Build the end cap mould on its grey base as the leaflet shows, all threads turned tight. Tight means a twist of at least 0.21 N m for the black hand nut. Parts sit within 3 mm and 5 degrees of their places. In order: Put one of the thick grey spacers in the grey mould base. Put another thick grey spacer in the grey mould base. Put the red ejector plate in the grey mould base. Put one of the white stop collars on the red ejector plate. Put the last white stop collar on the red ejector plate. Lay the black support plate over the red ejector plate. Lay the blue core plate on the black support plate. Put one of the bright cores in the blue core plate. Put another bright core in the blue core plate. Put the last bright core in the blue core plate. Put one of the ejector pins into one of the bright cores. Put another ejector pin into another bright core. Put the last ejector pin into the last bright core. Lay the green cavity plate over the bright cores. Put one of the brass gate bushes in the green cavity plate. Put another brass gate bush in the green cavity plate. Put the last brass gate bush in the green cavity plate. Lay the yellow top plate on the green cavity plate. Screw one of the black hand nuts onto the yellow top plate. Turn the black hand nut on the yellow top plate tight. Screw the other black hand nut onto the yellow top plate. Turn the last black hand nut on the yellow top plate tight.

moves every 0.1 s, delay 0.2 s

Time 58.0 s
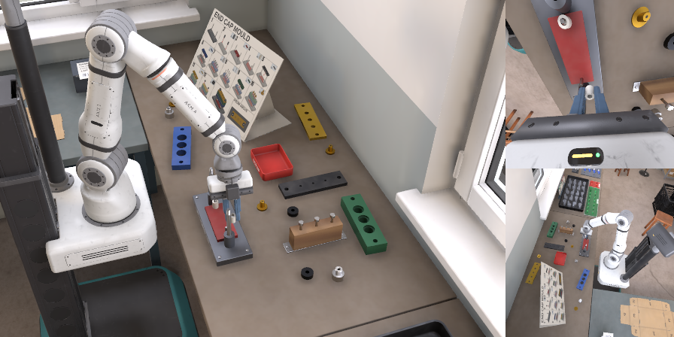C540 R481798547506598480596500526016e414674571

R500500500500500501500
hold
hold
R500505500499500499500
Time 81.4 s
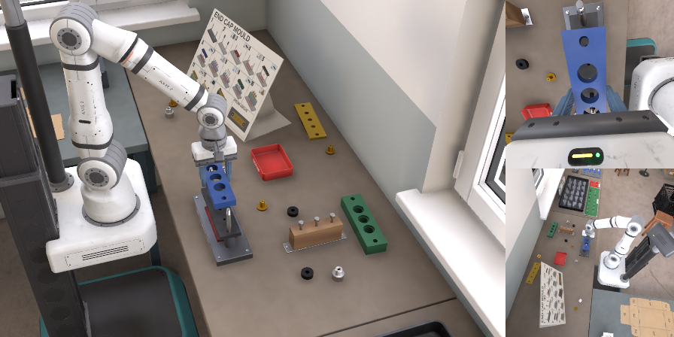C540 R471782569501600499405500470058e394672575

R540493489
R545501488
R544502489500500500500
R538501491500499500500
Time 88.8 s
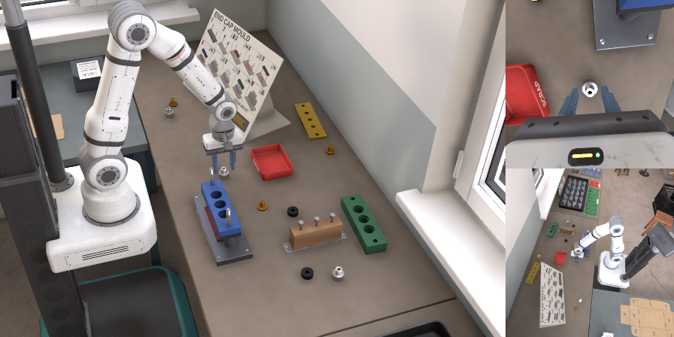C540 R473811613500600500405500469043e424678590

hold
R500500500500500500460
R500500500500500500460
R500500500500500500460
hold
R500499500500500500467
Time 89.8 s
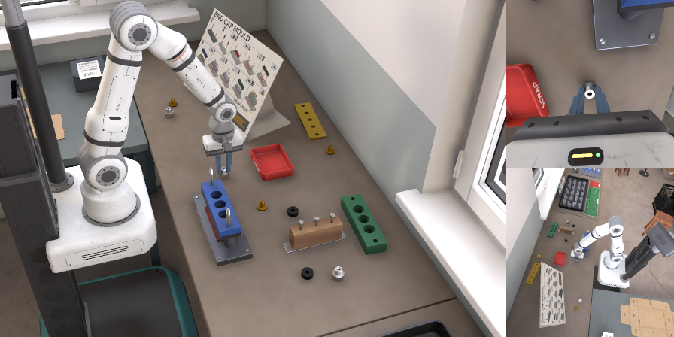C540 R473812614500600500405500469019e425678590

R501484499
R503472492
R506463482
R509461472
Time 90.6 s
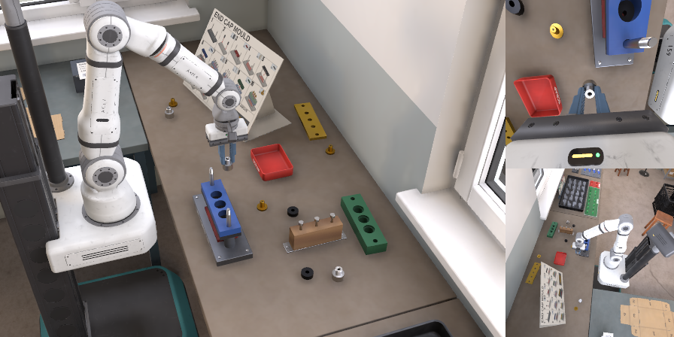C540 R478792601500600500405500469018e411674581

R506479453
R495485454
R481493457
R473501467
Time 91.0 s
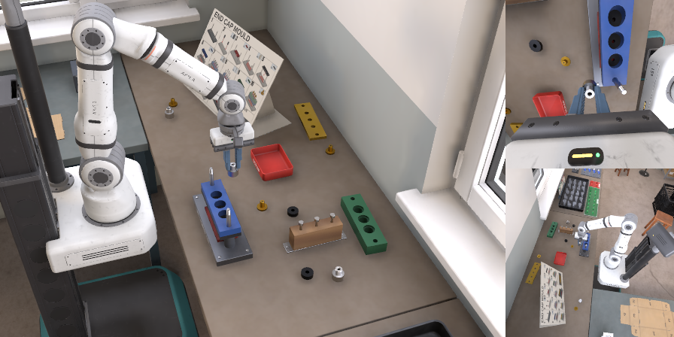C540 R481782581500600501405500469018e405672576

R473506479
R481506490
R491503496
hold
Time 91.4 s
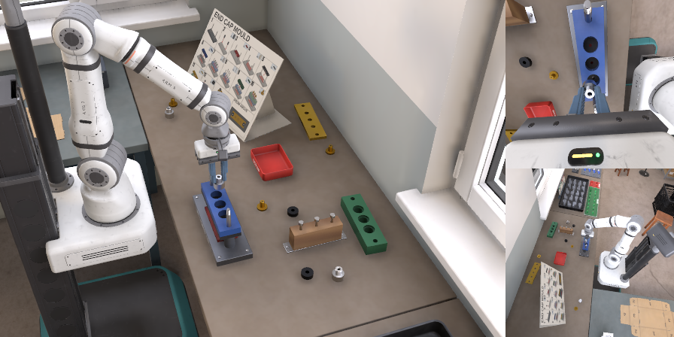C540 R471783569500600500405500469018e396672575

R500500500
hold
R500503500
R500510500
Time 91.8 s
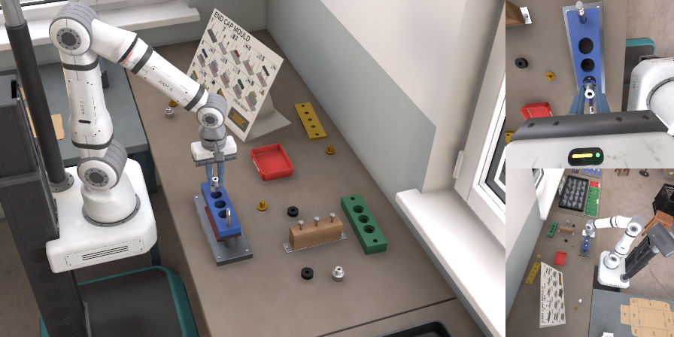C540 R470783569500600500405500469018e394672575

R501513500500500499500
R501512500
R500510500
R499512500
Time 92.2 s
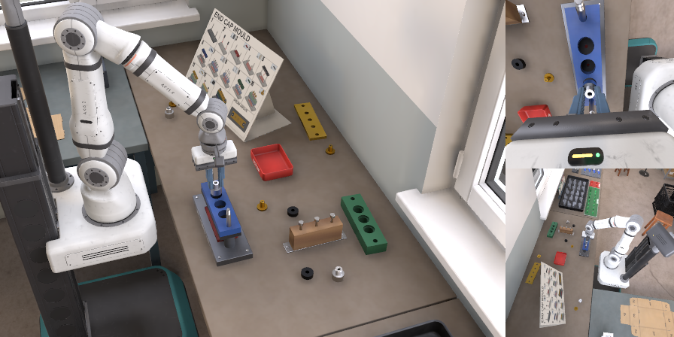C540 R470787569501600500405500469018e397672575

R500513500
R500513500
R500509500
hold
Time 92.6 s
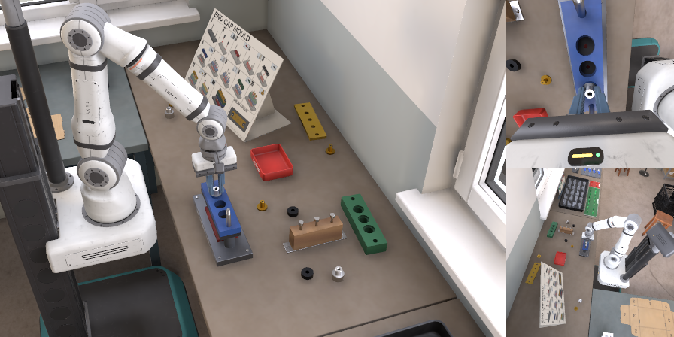C540 R470793569501600500405501469018e401672575

hold
R500502500500500500513
hold
hold
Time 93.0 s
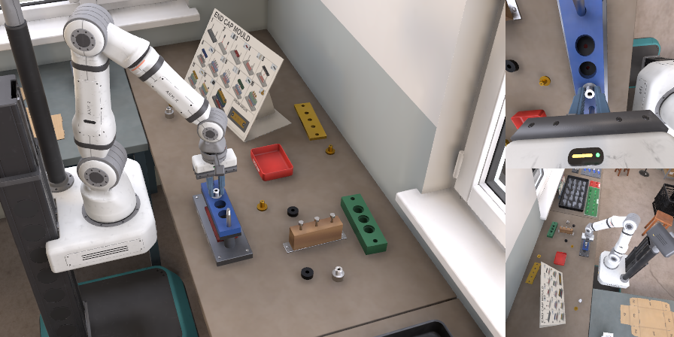C540 R470794569501600500405500469018e402672575

hold
R500498500
R502489499
R506481496500500500512
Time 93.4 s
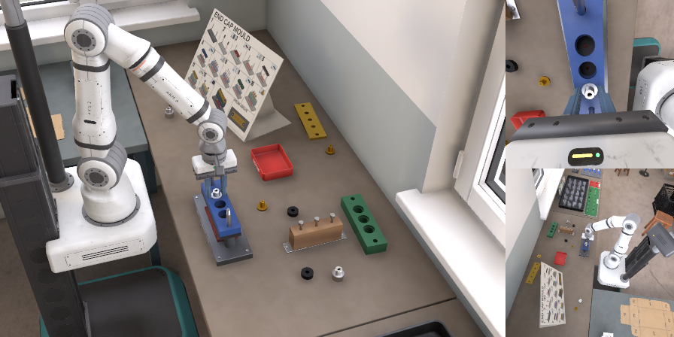C540 R470795569501600500405500469031e403672575

R520482486
R536489476
R545497470
R545501469
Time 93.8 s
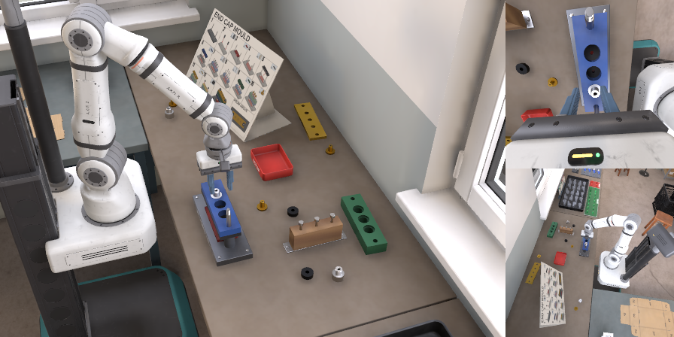C540 R476788565501600500405501469043e402672574

R545504469
R546505469
R546506469
R546506469
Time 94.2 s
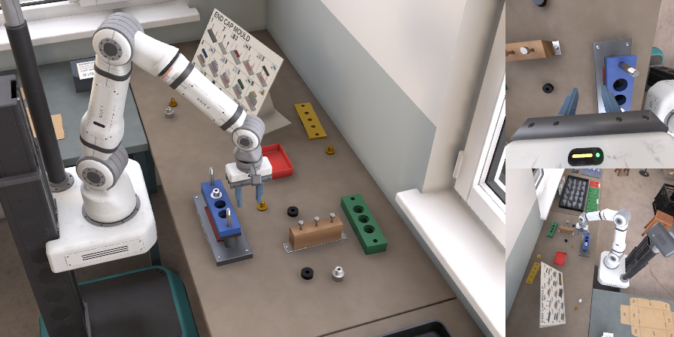C540 R495789552500600500405500469043e420675570

R545506469
R545505469
R545505469
R545506470
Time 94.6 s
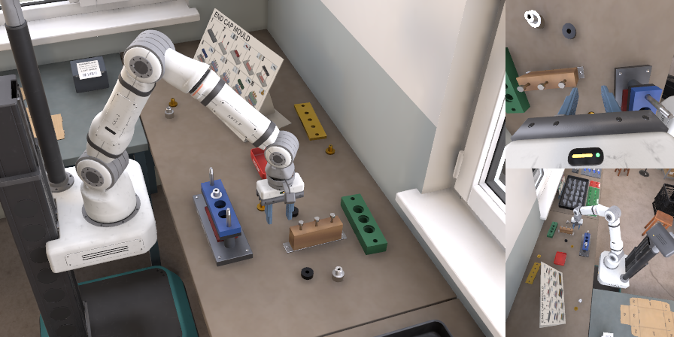C540 R515791539500600500405500469043e437683563

R545507470
R545508469
R545511470
R542514472500499500500
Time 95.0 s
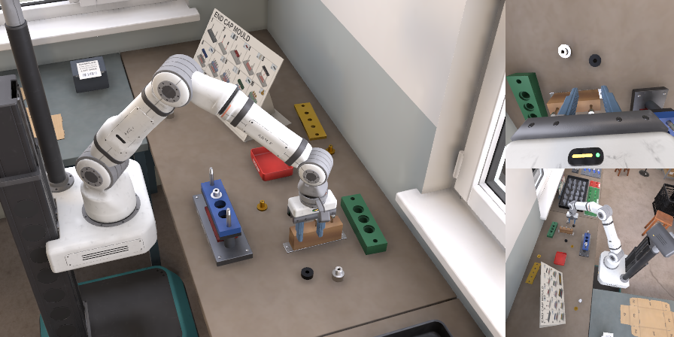C540 R534793526500600500405500469043e453694555

R531516479
R519517487500500499500
R509510495
R503503498
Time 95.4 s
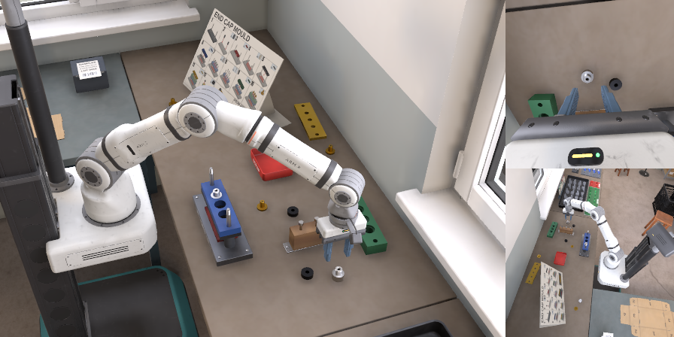C540 R549800515499600500405499468043e467710548

hold
hold
hold
R499511500
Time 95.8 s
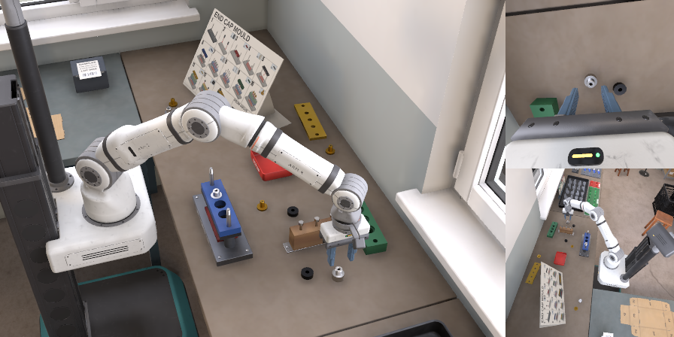C540 R551801514500600500405500468043e469713546

R498522499
R498526499
R499520499
R500511500
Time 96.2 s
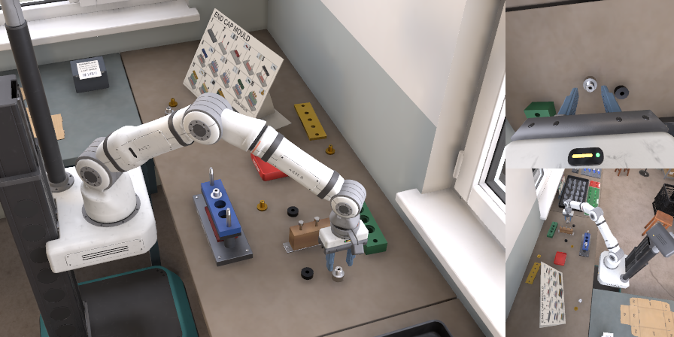C540 R550807514500600500405500468043e470714546

R500504500
hold
hold
R500499500500500500460
R500499500500500500460
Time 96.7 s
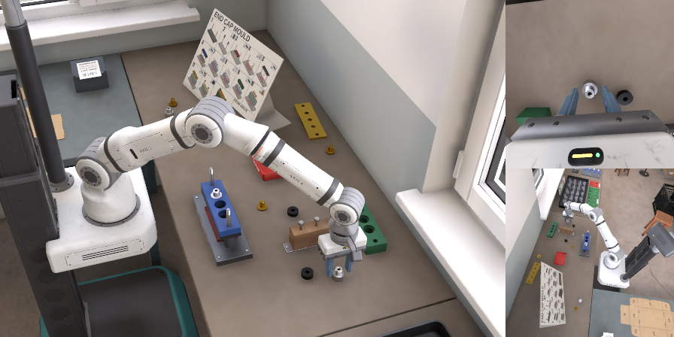C540 R550812514500600500405500468043e471716545

R500499500500500500460
R500500500500500500466
hold
hold
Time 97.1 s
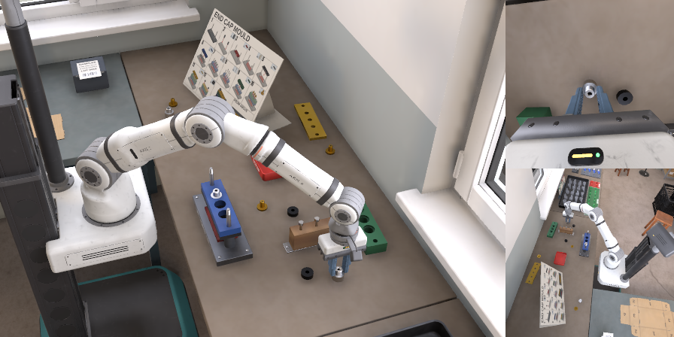C540 R550812514500600500405500468021e471716545

R500498500
R498489501
R495477504
R484467512
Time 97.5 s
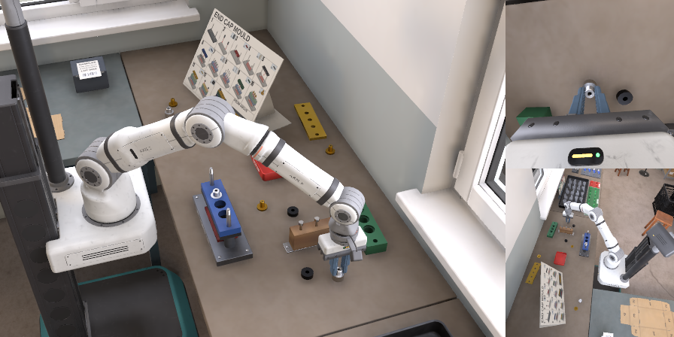C540 R550811514500600500405500468018e471716545

R472464520
R463466526
R460472529
R458478531
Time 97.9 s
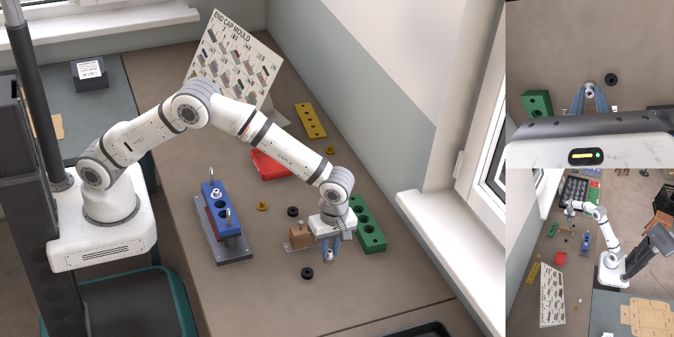C540 R542798520501600500405501468018e464705549

R456481532
R456482532
R456483532
R455484530
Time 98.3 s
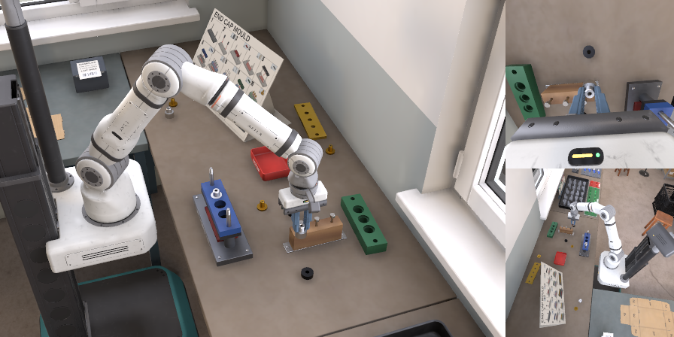C540 R524789533501600500405501468018e448689558

R453485529
R450488526
R448491522
R447496514
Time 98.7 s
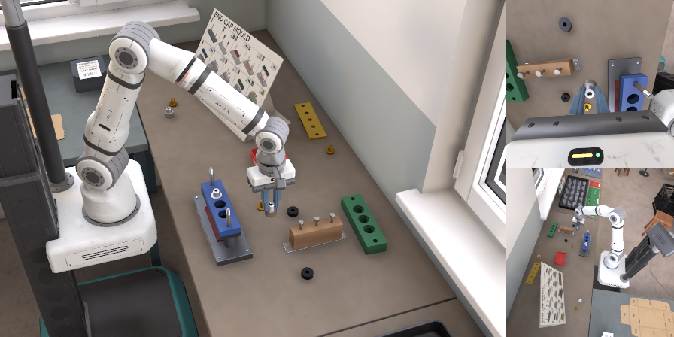C540 R504783546501600500405501468018e429679566

R448501507
R457505501
R469506497
R484505497
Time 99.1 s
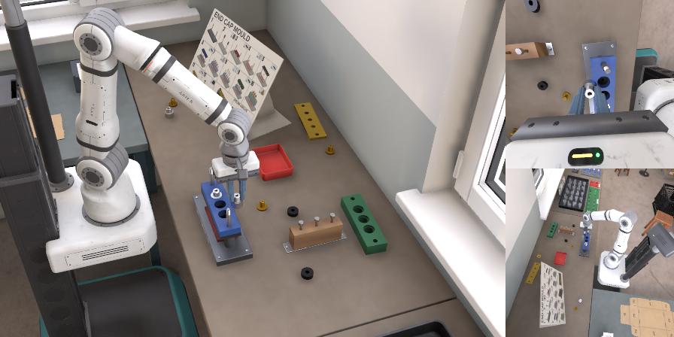C540 R482782551501600500405501468018e409673571

hold
hold
hold
R500505499
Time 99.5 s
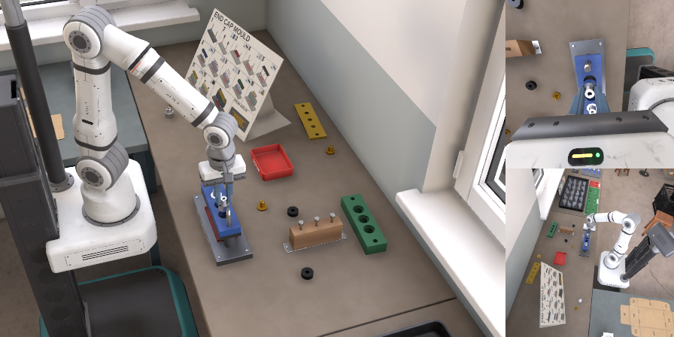C540 R476784550500600500405500468018e403672572

R499511498501500500500
R499513499
R500510499
R500510500
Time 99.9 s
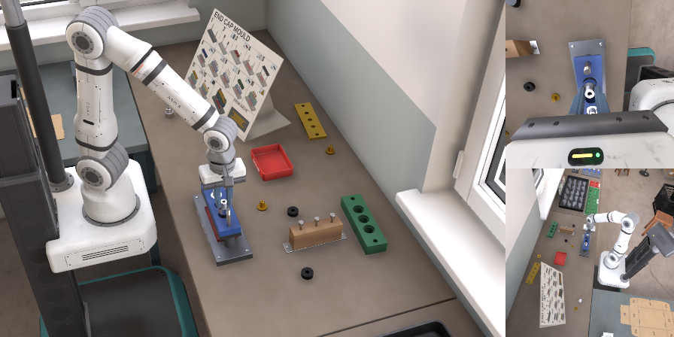C540 R476787549500600501405500468018e405673572

R500513500
R500514500
R500511500
R500506500
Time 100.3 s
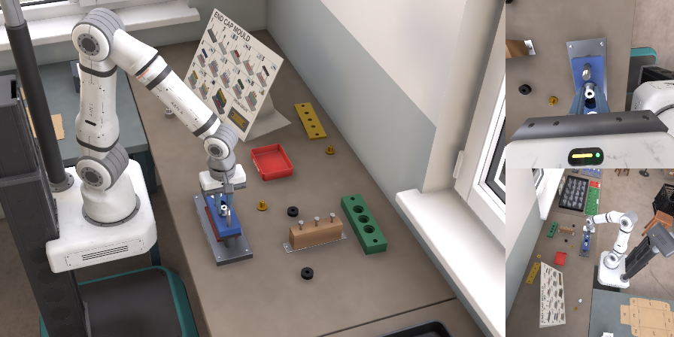C540 R476792550500600501405500468018e409673571

hold
hold
R499502500500500500513
hold
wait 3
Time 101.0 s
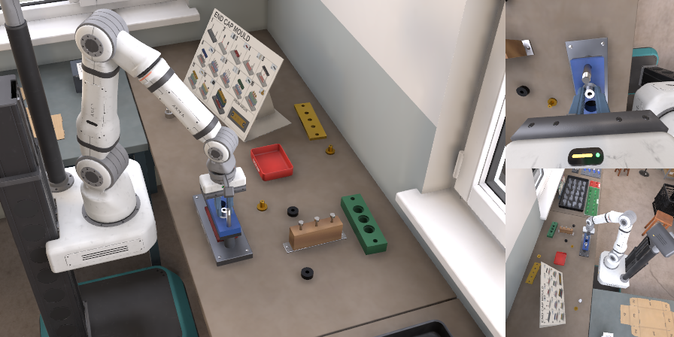C540 R476794550500600501405501468018e411673570

hold
hold
R500500500
R500494500
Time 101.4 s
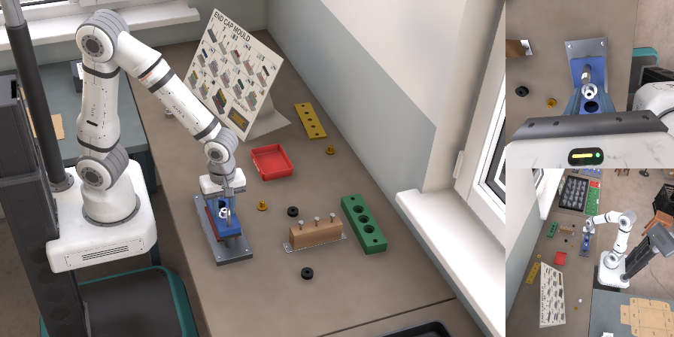C540 R476795550500600501405501468031e411673570

R500482500
R498468506500500500512
R495458515
R490460528
R485471540
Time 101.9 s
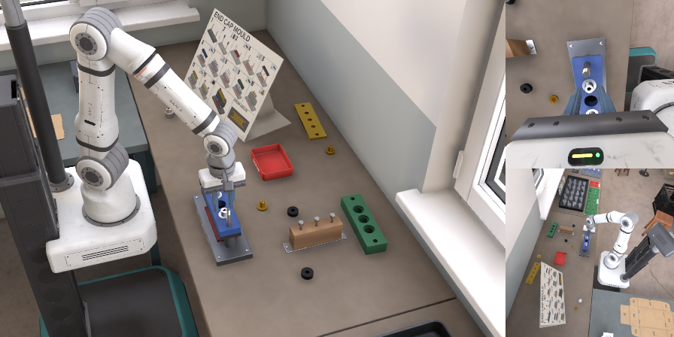C540 R476788550500600501405501468031e405673572

R482486549
R480497553
R479504554500500501500
R479507554
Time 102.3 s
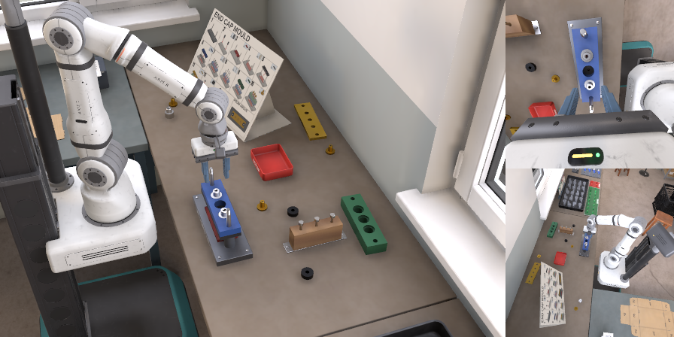C540 R470775566501600500405501468043e389672576

R480509554
R480510553
R480510554
R480510554
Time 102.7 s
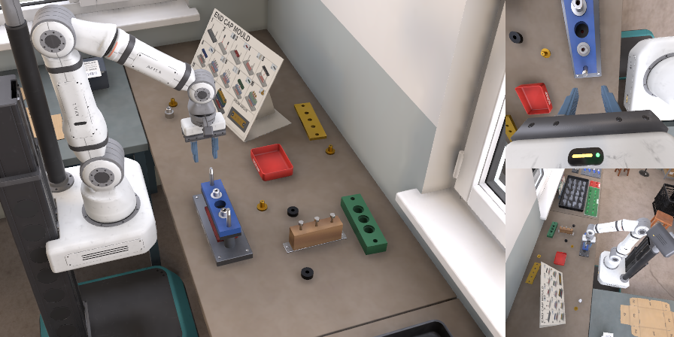C540 R462777588500600500405500468043e383673573

R480510554
R480510554
R480510554
R480510554
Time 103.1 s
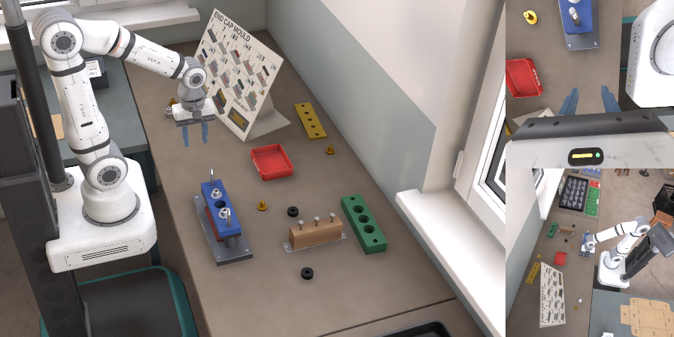C540 R453781611500600500405500468043e386672571

R480510554500500500500
R480510555
R480510555
R480511554
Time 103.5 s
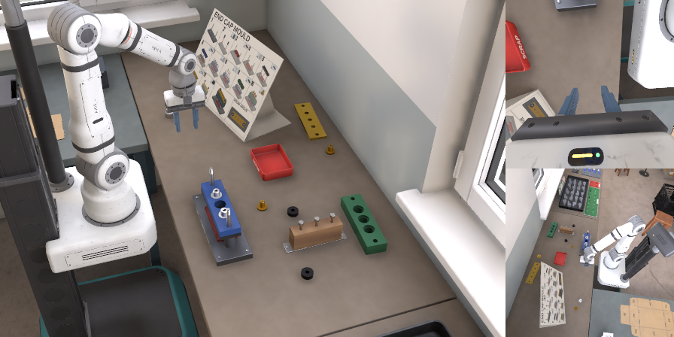C540 R445785633501600500405501468043e395672577

R480511554
R480510554
R480510554
R480512554
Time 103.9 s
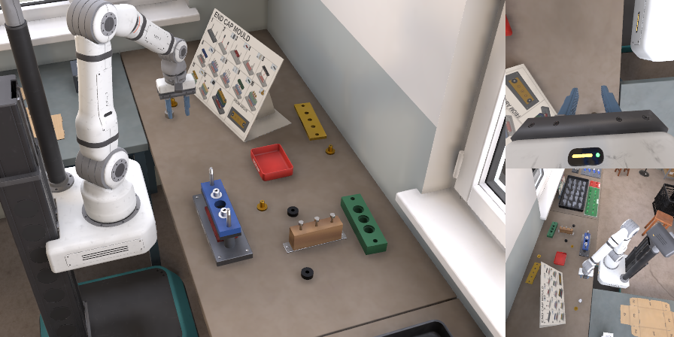C540 R436789656501600500405501468043e402673591

R480515554
R480517552
R484519544
R489521531
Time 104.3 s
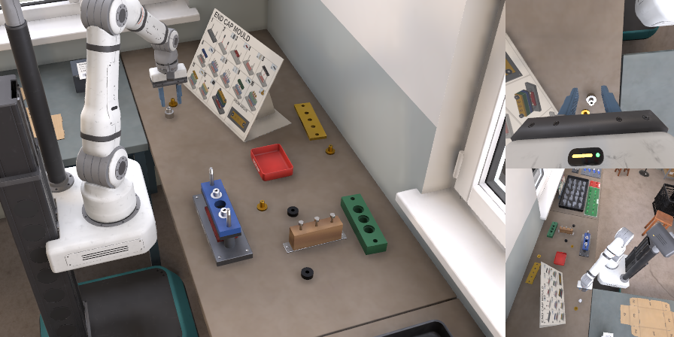C540 R428793678501600500405501468043e405678609

R494518518
hold
hold
R500500500
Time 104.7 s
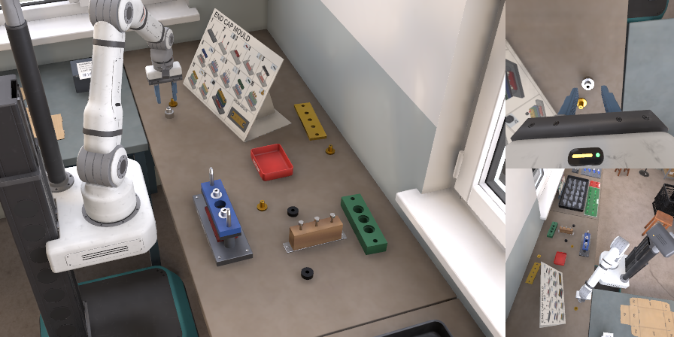C540 R423801692500600500405500468043e405684622

hold
R500504501
R501509501
R502515502
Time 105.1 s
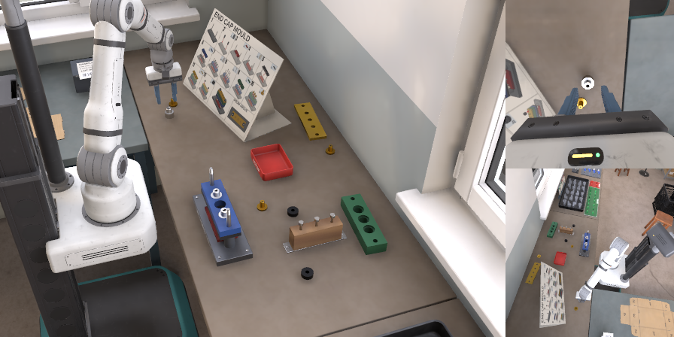C540 R423801693500600500405500468043e405684623

R503519502
R502519502
R501516501
R500510500
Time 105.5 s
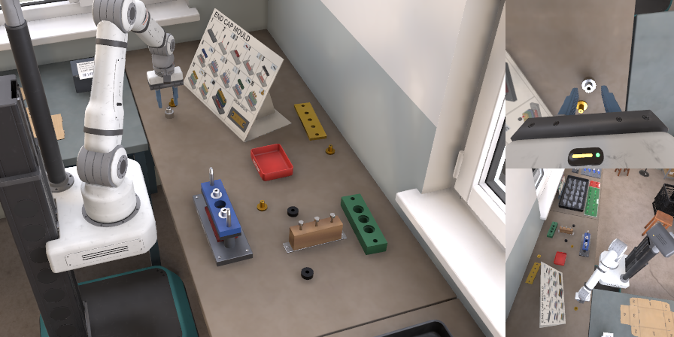C540 R423807693500600500405500468043e406687626

hold
hold
R500500500
hold
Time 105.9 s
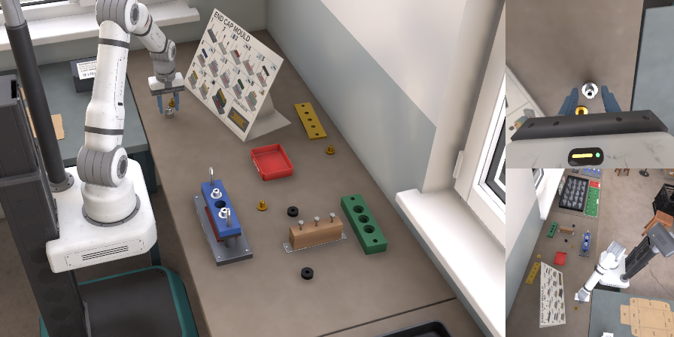C540 R423812694500600500405500468043e407688629

R500500500499500500460
R500500500499500500460
R500500500500500500460
hold
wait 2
